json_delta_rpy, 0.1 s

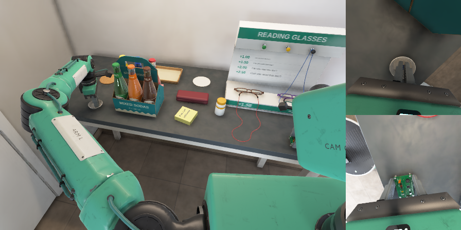R 514 -238 17, -1 0 -100, 98 -20 -1, 45. L 700 610 16, 0 -1 -100, -97 -23 0, 5. Camera -21 204 642, 72 4 -69, 5 -100 -1

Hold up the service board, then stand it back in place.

{"right": {"position": {"x": 0.1, "y": 0.2, "z": 4.0}, "grip": 0.33}, "left": {"position": {"x": -2.0, "y": 0.8, "z": 9.9}, "grip": 0.00}}
